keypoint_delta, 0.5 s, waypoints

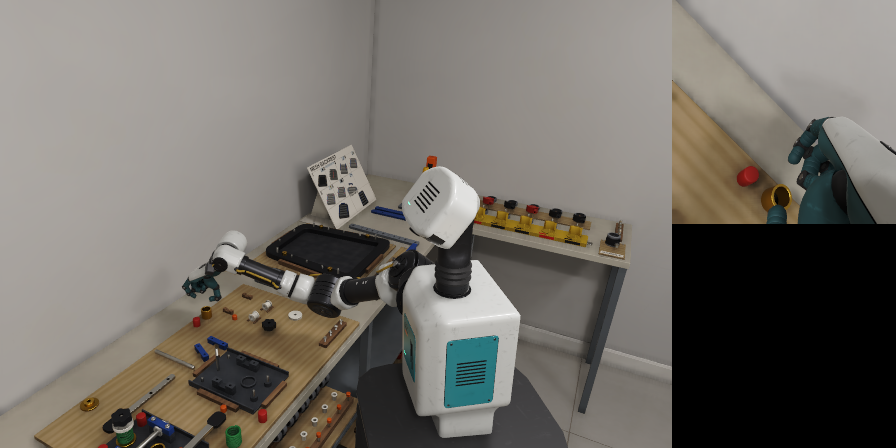R -387 874 1331, 1 100 0, -96 1 28, 27, tips 16 17 106, 16 76 108, 6 44 75, -10 40 66, -22 39 60. Base. Camera 1773, 1 42 91, 100 -2 0

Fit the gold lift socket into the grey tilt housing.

R494552540503501498496500504t500500500i500500500m500500500r500500500l500500500 B500500500
